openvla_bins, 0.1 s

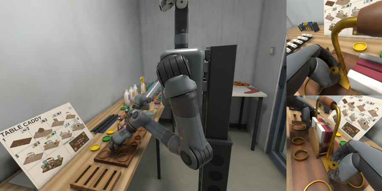R -80 229 1033, 15 99 -8, -90 11 -42, 20, tips 17 30 123, 25 67 124, 6 67 124, -13 40 64. L -149 292 822, -19 85 49, 81 -15 56, 20, tips 17 -31 123, 25 -66 124, 6 -68 124, -13 -40 65. Base. Camera 545, -6 -96 -27

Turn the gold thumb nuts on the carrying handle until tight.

128 128 128 129 144 133 14 128 128 128 127 127 128 128 128 128 128 128 127 128 128 128 129 145 133 13 128 128 128 128 129 128 128 128 128 128 128 127 128 128 128
